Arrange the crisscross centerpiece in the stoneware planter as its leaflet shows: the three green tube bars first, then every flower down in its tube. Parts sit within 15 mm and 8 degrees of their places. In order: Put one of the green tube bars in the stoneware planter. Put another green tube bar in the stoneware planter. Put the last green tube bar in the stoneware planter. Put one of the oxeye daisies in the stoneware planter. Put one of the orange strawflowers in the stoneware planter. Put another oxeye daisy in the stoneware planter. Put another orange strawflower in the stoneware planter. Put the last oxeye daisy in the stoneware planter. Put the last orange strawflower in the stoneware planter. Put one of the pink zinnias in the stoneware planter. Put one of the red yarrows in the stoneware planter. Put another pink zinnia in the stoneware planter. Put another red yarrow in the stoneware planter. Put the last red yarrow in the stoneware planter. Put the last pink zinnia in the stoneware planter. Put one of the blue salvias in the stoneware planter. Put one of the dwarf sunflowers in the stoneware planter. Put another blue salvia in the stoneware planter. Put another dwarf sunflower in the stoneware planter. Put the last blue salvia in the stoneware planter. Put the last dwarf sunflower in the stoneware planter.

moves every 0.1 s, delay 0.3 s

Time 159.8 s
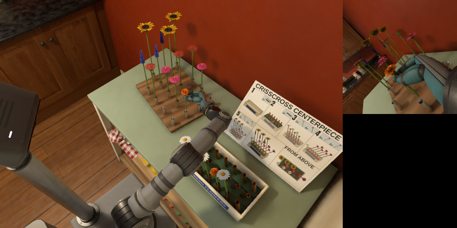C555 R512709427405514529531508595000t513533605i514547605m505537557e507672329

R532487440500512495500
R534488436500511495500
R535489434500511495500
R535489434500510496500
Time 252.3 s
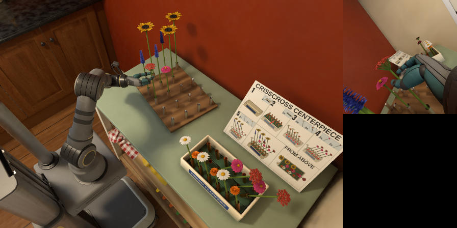C555 R470702451585503553553487416011t513523605i513555606m506537562e424654390

Rt500502499i500497499
Rt500505498i501495498m500500498
Rt500504499m500500497
R500499500
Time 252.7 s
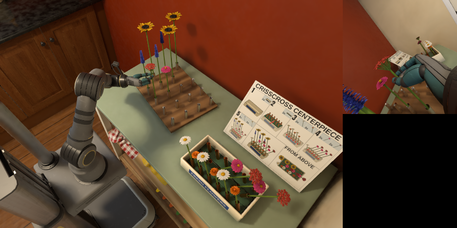C555 R470702451585503553553487416001t513530605i513549606m506537562e424654390

R500495500m500500497
R500491500
R500487501
R500486501
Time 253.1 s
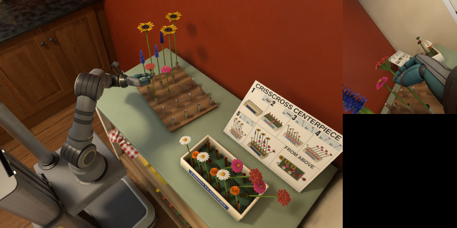C555 R470702451585503553553487416000t513532604i514547605m506537560e424654390

R500490500
hold
hold
hold
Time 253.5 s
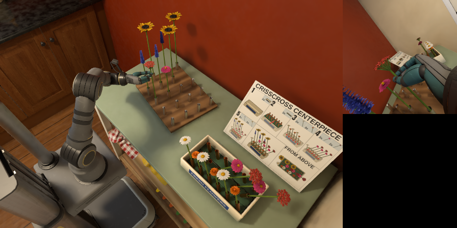C555 R470698451585503553553487416000t512532604i514547605m506537558e423653389

hold
R500489501
R499478502
R499465504
R498460503
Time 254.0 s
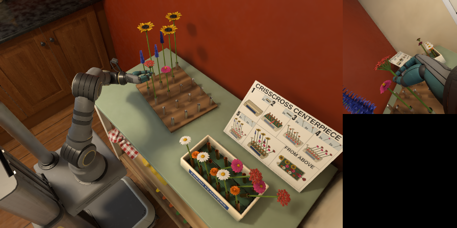C555 R470697451585503553553487416000t512532604i514547605m506537558e423652388

R500463502501502501500
R502472498501504502500
R511481489502509503500
R520488478503514505500t502503499
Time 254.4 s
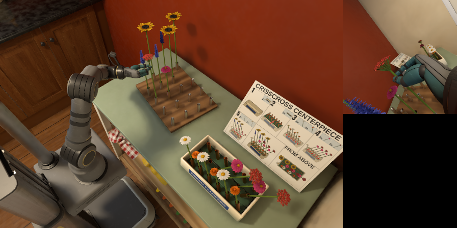C555 R469687453585503553553487416000t512532604i514547605m506537558e421650385

R531492466504519506500
R538495458505522507500
R544498453506524507500
R546499450506524508500
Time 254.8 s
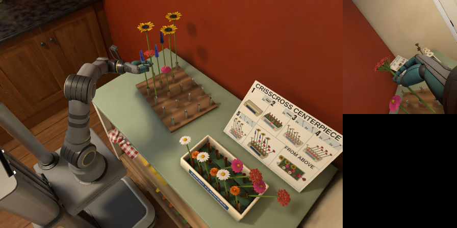C555 R471681450588505546547489412000t513532604i514547605m506537558e420648382

R547500447506524508500
R547500446505523508500
R547501445505522507500
R547501445504520507500
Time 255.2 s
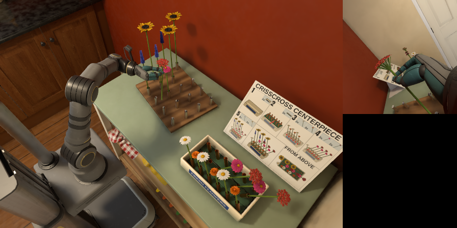C555 R486680433597511521521499402000t514532604i514547605m506537558e422647379

R547502444504519506500
R546502443504517506500
R545502442504516505500
R544502441504514505500
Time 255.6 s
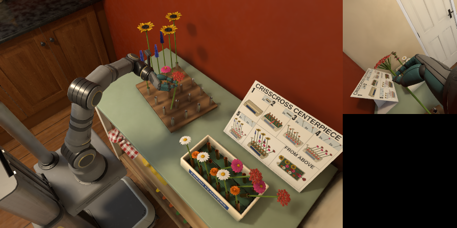C555 R501681416598518498498505400000t514532604i514547605m506537558e426647376

R543502441503513504500
R543503441503511504500
R542503440502510503500
R541503439502509503500
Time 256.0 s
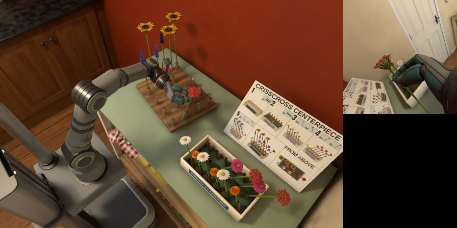C555 R515682397595524482480508402000t514532604i514547605m506537558e429647373

R540503438502508503500
R540503438502507503500
R540504438502507503500
R539505438502507503500
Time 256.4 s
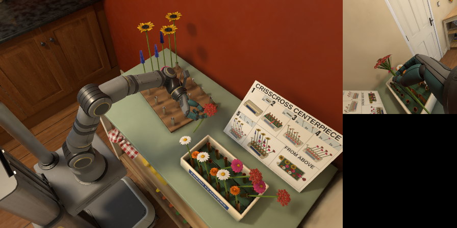C555 R528683378592528472469510406000t514532604i514547605m506537558e434648370

R537507442502508503500
R533508447502508503500e528517488
R525508461502509503500t499503499i500497500e526518491
R517508474502508503500
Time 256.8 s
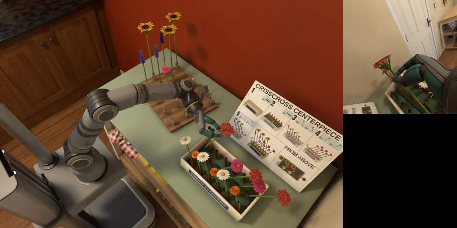C555 R541685358588532466461511409000t514532604i514547605m506537558e440650366

R509506487502506502500
hold
Rt501504499i501496499
hold
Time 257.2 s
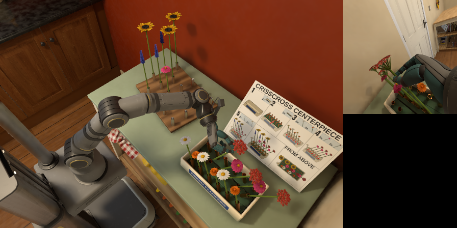C555 R548687346584536459453511413000t513532604i513547606m506537558e448656363

hold
hold
hold
hold
